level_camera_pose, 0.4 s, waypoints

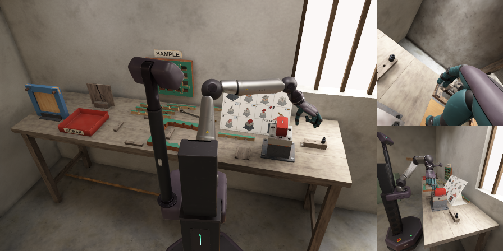R 537 799 1131, -1 100 -2, 96 0 -28, 66, tips 15 6 124, 23 87 125, 6 88 125, -10 40 66, -21 39 60. Base. Camera 1055, -3 57 82, 100 5 0
R634700533499600498596500472066t500500500i500500500m500500500r500500500l500500500 B500500500

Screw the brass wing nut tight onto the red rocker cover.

R617702547500600497600500510032t500519500i500485500m500481500
